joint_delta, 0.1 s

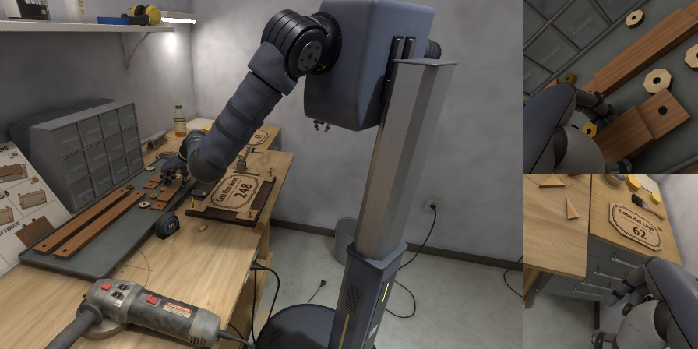R joints 39 85 -74 105 56 -23 27, 452 -430 162, 0 0 -100, 98 20 0, 18, tips 15 24 125, 15 69 126, 6 44 74, -9 40 66, -21 39 60. L joints 20 27 -35 81 -1 -69 70, 561 289 43, 0 -1 -100, -81 -58 0, 38, tips 15 -20 124, 23 -74 125, 6 -73 125, -10 -40 58, -21 -40 52. Torso joints 940. Base. Camera -380 701 586, 66 -60 -45, -66 -75 4

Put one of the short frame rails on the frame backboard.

R500500500500500500500501t500500500i500499500m500500500l500500499 L501506505522506482494486t502473492i499515496m500514496r500500499l500499499 B500500500
